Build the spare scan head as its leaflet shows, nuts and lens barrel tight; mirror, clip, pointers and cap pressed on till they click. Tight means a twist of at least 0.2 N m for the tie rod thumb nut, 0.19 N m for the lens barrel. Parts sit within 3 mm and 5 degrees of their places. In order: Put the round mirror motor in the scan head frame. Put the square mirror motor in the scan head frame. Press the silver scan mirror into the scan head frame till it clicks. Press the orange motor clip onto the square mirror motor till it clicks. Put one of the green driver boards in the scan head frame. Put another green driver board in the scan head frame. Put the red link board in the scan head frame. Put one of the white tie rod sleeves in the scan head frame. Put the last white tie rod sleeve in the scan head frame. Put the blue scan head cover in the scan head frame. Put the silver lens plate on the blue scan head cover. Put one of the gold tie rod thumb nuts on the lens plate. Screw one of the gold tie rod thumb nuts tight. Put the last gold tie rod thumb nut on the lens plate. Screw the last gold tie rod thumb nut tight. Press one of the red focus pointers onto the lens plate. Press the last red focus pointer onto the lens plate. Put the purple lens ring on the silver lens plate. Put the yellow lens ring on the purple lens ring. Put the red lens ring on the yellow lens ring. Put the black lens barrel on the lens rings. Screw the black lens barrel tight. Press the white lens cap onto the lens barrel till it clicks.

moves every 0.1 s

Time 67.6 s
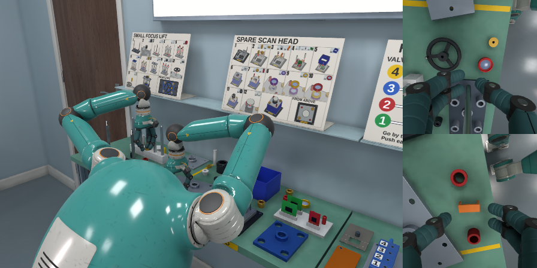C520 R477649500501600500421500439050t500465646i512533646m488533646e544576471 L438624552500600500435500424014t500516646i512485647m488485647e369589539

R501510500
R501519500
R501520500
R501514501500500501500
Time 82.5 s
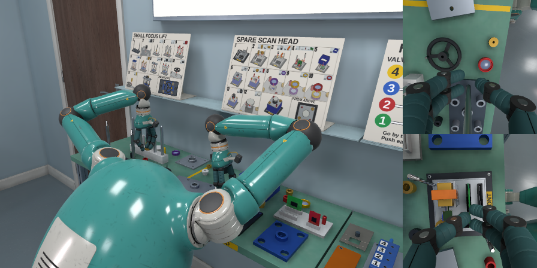C520 R522635478519596479436496424000t500493645i512507646m488506646e570572445 L438624552500600500435500424014t500516646i512485647m488485647e369589539

hold
R500502501498500502500
R500504502496500503500
R500505502
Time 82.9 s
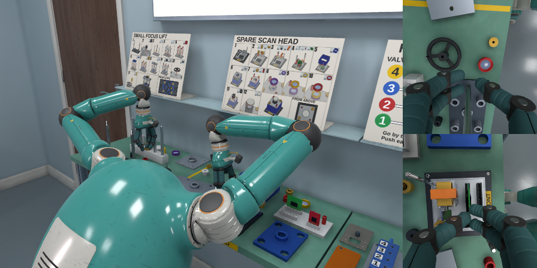C520 R522636478517596476436492424000t500493645i512507646m488506646e570573445 L438624552500600500435500424014t500516646i512485647m488485647e369589539

R499504501
R498503500
R498502501
R501501500503500503500
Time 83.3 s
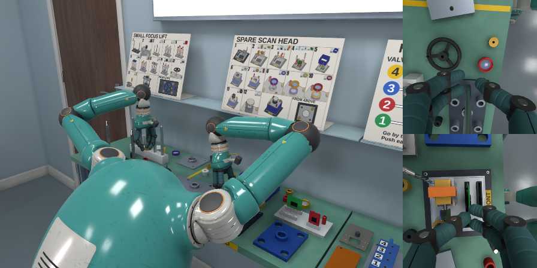C520 R521638478517595475436492424000t500493645i512507646m488506646e570574446 L438624552500600500435500424014t500516646i512485647m488485647e369589539

R503500498505500506500
R505500496506500507500
R504500497506500507500
R503502498e507501487
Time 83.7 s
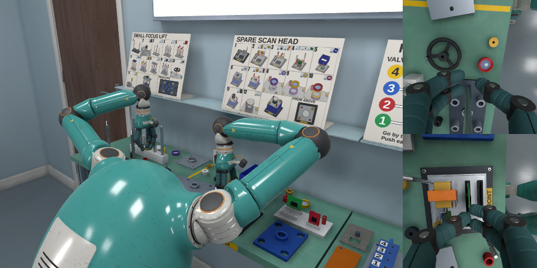C520 R522638477509598482436492423000t500493645i512507646m488506646e575576439 L438624552500600500435500424014t500516646i512485647m488485647e369589539

R501504499
R500505500
R500506500
R500506500
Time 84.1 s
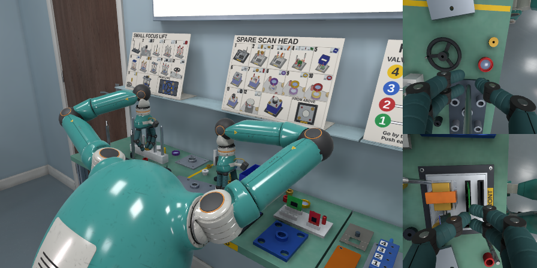C520 R523640477507598484436492423000t500493645i512507646m488506646e575576438 L438624552500600500435500424014t500516646i512485647m488485647e369589539

R500506499
R500506499
R500500500
R501499500
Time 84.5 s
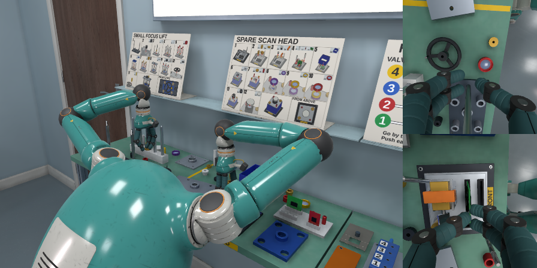C520 R522640477507598484436492423000t500493645i512507646m488506646e575577438 L438624552500600500435500424014t500516646i512485647m488485647e369589539

hold
hold
hold
hold
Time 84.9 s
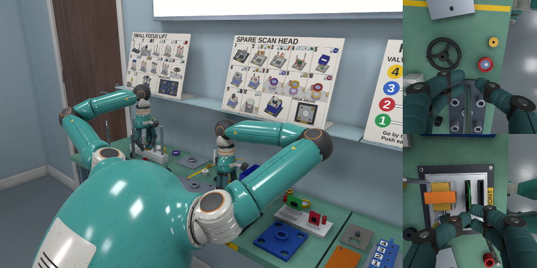C520 R523640477507598484436492423000t500493645i512507646m488506646e576577438 L438624552500600500435500424014t500516646i512485647m488485647e369589539

R500496500
R500492500
R500488500
R500487500
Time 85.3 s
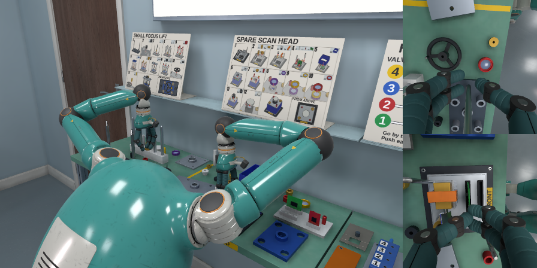C520 R523638477507598484437492423000t500496644i512505645m488504645e575575438 L438624552500600500435500424014t500516646i512485647m488485647e369589539

R500493500t500507497i500495498m500494498
R500498500t500508496m500493497
Ri500494497
hold
R500500500499500499500
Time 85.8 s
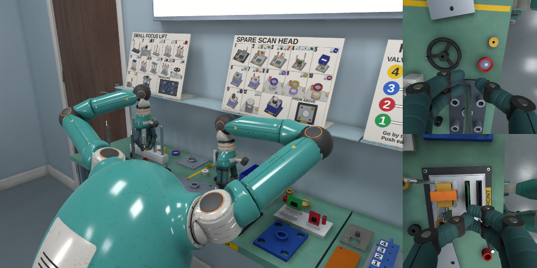C520 R523635477507598484436492423000t500497643i512504645m488503645e575575437 L438624552500600500435500424014t500516646i512485647m488485647e369589539

R499500500497501496500
R497501501496501493500t500503499i500498500m500497499
R496501502495501492500t500499501i500501501m500500501
R497501502495501492500
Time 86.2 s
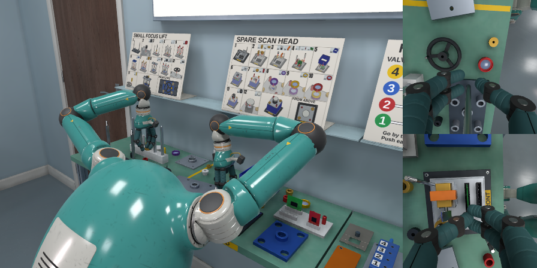C520 R522635477514597480435493424000t500497644i512505645m488504645e571573443 L438624552500600500435500424014t500516646i512485647m488485647e369589539

R499500501497500495500m500499500
Rt500501499m500498499
R500500500
hold
Ri500499500
R499502499499499500500
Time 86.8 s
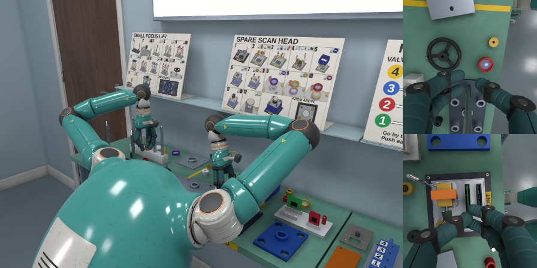C520 R522635478519595476435494425000t500495644i512505646m488504646e569572446 L438624552500600500435500424014t500516646i512485647m488485647e369589539

R499504499
R499505500t500502500
R499505501
R499503501
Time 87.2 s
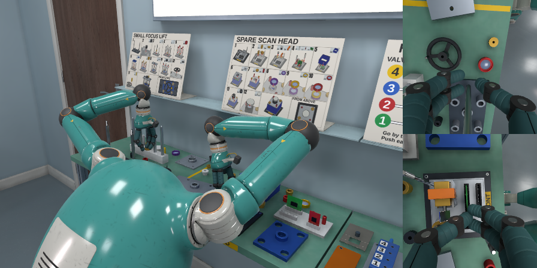C520 R521637478519595475435493424000t500496645i512505646m488504646e569573447 L438624552500600500435500424014t500516646i512485647m488485647e369589539

R498501501501500501500
R500501500503500504500t500503499i500497499m500496499
R503501498505500506500t500501499i500499499m500498499
R505501496506500507500t500501499
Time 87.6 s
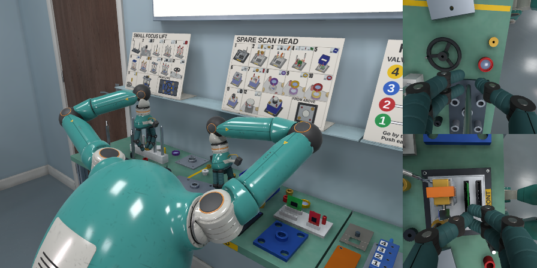C520 R521638478515597479436493424000t500496645i512505646m488504646e571574444 L438624552500600500435500424014t500516646i512485647m488485647e369589539

R505501496505500506500t500504499i500497499m500496499
R503503497503500504500t500504499
R501505499
R501507499
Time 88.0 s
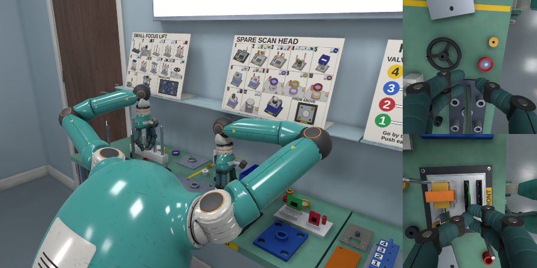C520 R522638477509598485436494424000t500497644i512505646m488504647e575576439 L438624552500600500435500424014t500516646i512485647m488485647e369589539

R501500500
hold
hold
R500501499
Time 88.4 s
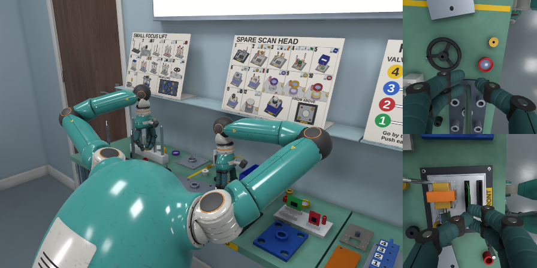C520 R522638477509598484436493424000t500496645i512505646m488504647e575576439 L438624552500600500435500424014t500516646i512485647m488485647e369589539

hold
hold
R500496499m500496498
R500492499
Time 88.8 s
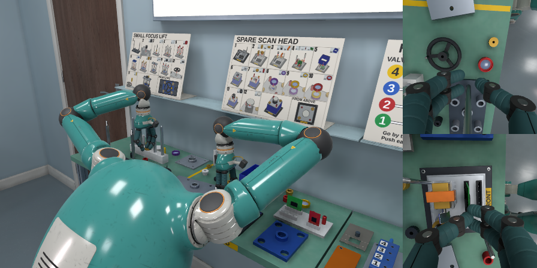C520 R522637477509598484436493424000t500496645i512505646m488504647e575575438 L438624552500600500435500424014t500516646i512485647m488485647e369589539

R500493500t500503499i500498499m500497499
Ri500497499m500496499
Rt500504498m500496498
Rm500496498
hold
Rt500505498i500496498m500495498
hold
Rt500501499i500499499m500499499
Rt500501500
Ri500499500
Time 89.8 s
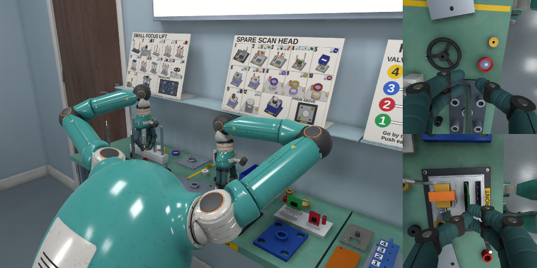C520 R522635477509598484436493424000t500496645i512505647m488504646e575575438 L438624552500600500435500424014t500516646i512485647m488485647e369589539

Rt500502499m500498499
hold
Rt500501499
hold
hold
Rt500502499
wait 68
R503498494503500502500
R506496488506500503500t500498500i500502500m500502500
R507497486507500504500t500492501i500507500m500507500
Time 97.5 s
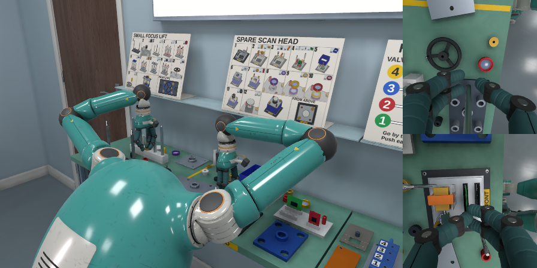C520 R523634474506599488436495423000t500496645i512505647m488504646e577575433 L438624552500600500435500424014t500516646i512485647m488485647e369589539

R507498487507500504500t500490501i500509500m500509500
R507500487507501504500m500508500
R506501488506501504500t500495500
R503501492
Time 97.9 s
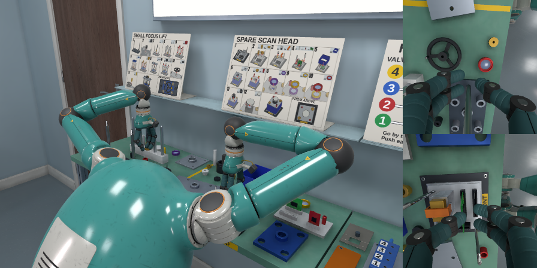C520 R526634469501600499435500424010t500486646i512513647m488513646e582577420 L438624552500600500435500424014t500516646i512485647m488485647e369589539

R501500497501500501500
hold
hold
hold
R500502500
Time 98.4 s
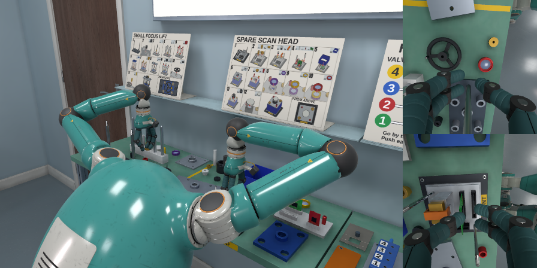C520 R526634468500600500435500424012t500485645i512514647m488514646e582577419 L438624552500600500435500424014t500516646i512485647m488485647e369589539

R499504500
R500505499500500499500
R501505499
R502504499
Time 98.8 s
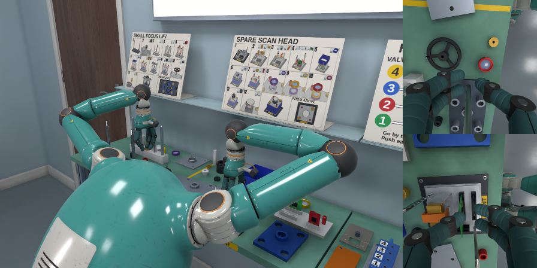C520 R526636468501600500435500424012t500485645i512514647m488514646e582578419 L438624552500600500435500424014t500516646i512485647m488485647e369589539

R502504499
R502503499
R502503499
R502503499
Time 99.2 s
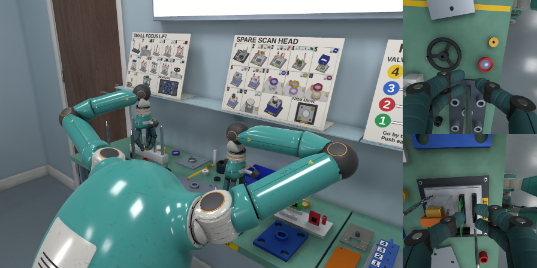C520 R527637468501600500435500424012t500485645i512514647m488514646e583579418 L438624552500600500435500424014t500516646i512485647m488485647e369589539

R501503499
R501503499
R500503500
R500504500
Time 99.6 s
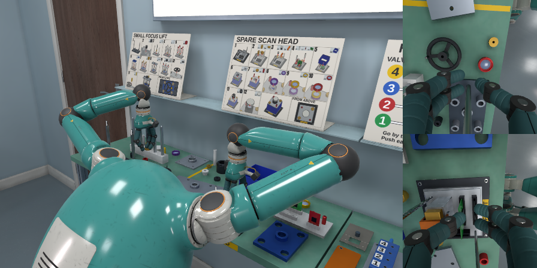C520 R527638467501600500435500424011t500486645i512514647m488514646e583579418 L438624552500600500435500424014t500516646i512485647m488485647e369589539

hold
R500500500500500500500
Rt500497502
hold
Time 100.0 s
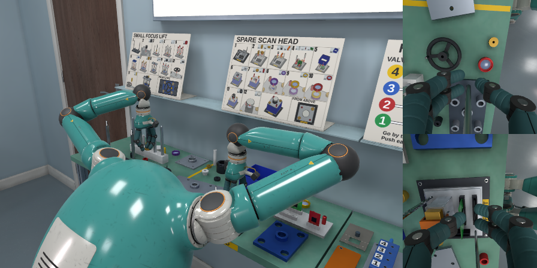C520 R527638467501600500435501424011t500486645i512514647m488514646e583579418 L438624552500600500435500424014t500516646i512485647m488485647e369589539

Rt500498501
Rt500498501
hold
Rt500497501i500501500m500501500
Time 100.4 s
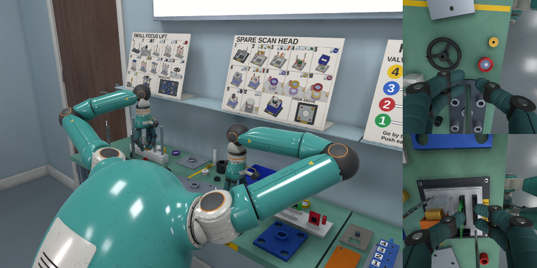C520 R527638467501600500435501424012t500485646i512514647m488514646e583579418 L438624552500600500435500424014t500516646i512485647m488485647e369589539

hold
hold
hold
hold
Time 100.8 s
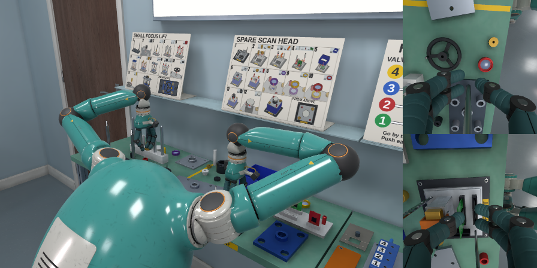C520 R527638467501600500435501424014t500484646i512515647m488515646e583579418 L438624552500600500435500424014t500516646i512485647m488485647e369589539

R503493500
R506482501
R519476505t500500499
R536477511501500500500t500501499
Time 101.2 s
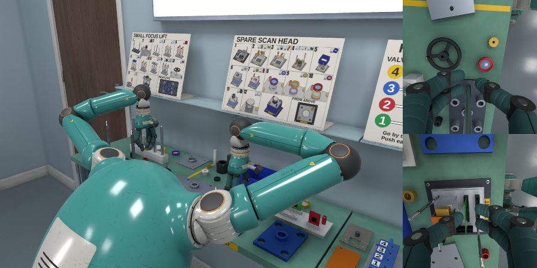C520 R531632468501600500435501424015t500483646i512515647m488515646e583578415 L438624552500600500435500424014t500516646i512485647m488485647e369589539

R550481515501500499500
R557485516501500499500t500501500
R559493517502500498500e503507486
R560502518e504509490
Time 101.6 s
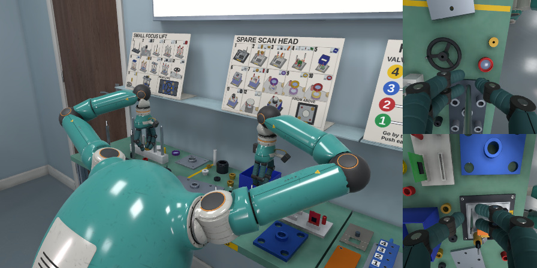C520 R554626475501600502435503424014t500484646i512515647m488515646e585582407 L438624552500600500435500424014t500516646i512485647m488485647e369589539

R558512517502500498500e504511496
R555523516e504511498
R547526514501500498500e504512501
R536523511501500498500e503509501
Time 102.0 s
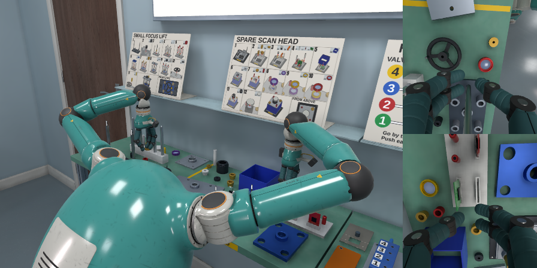C520 R577633481502600504435504424014t500484646i512515647m488515646e587587406 L438624552500600500435500424014t500516646i512485647m488485647e369589539

R522515507501500498500e502506500
R509506503
R502501501501500499500
hold
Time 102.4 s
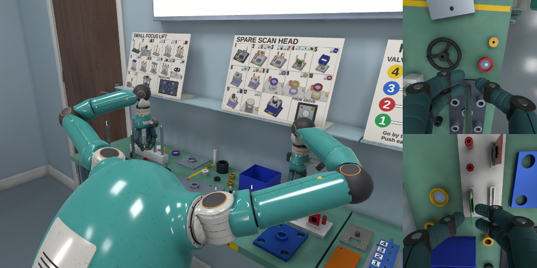C520 R583637483504600505435506424014t500484646i512515647m488515646e587588407 L438624552500600500435500424014t500516646i512485647m488485647e369589539

hold
R499506500
R498514500
R498517500500500499500
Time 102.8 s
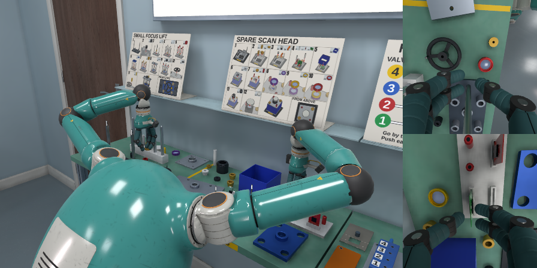C520 R583640483504600505435506424014t500484646i512515647m488515646e587589406 L438624552500600500435500424014t500516646i512485647m488485647e369589539

R499515500
R499510500
hold
hold
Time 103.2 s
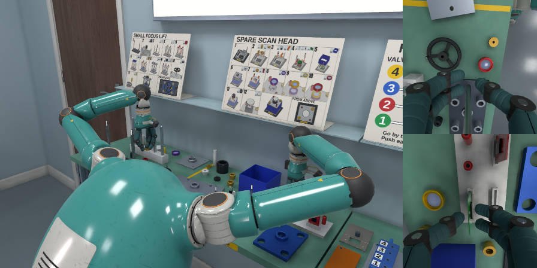C520 R582644483505600505435507424014t500484646i512515647m488515646e588590406 L438624552500600500435500424014t500516646i512485647m488485647e369589539

Rt500501500i500499500
Rt500505500i500495500m500496500
Rt500505500
Rt500505500i500495500m500496500
Rt500505500i500495500m500496500
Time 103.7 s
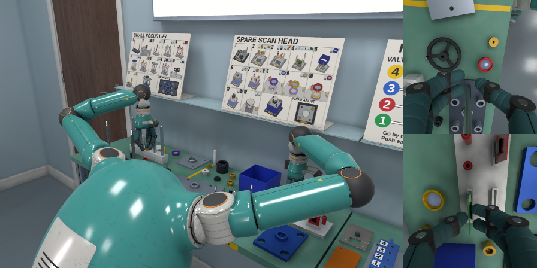C520 R582644483505600505435507424004t500489646i512510647m488511646e588590406 L438624552500600500435500424014t500516646i512485647m488485647e369589539

Rt500505500i500495500m500496500
Rt500505500i500495500m500496500
Rt500500499i500499499m500495500
Rt500502499i500497499m500499500
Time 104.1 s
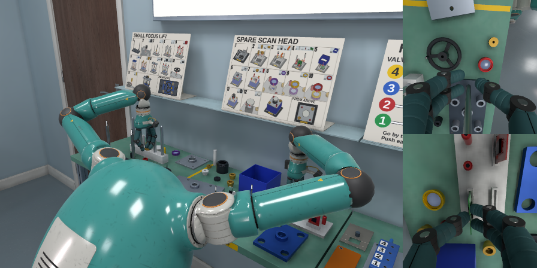C520 R582644483505600505435507424000t500491646i512508647m488507647e588590406 L438624552500600500435500424014t500516646i512485647m488485647e369589539

Rt500508496i500494497m500496498
Rt500513494i500491496m500494496
Rt500514493i500489495m500492495
R500496500
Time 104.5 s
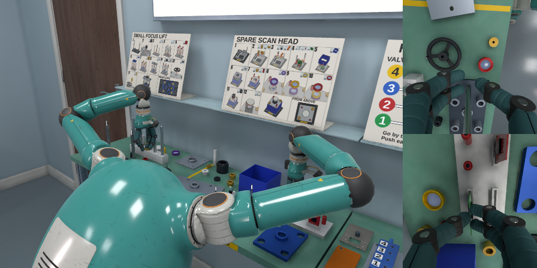C520 R582644483505600505435507424000t500493645i512507647m488507646e588590406 L438624552500600500435500424014t500516646i512485647m488485647e369589539

R500488500
R498483500t500512494m500492497
R495483499500500499500
R486484495498499498500
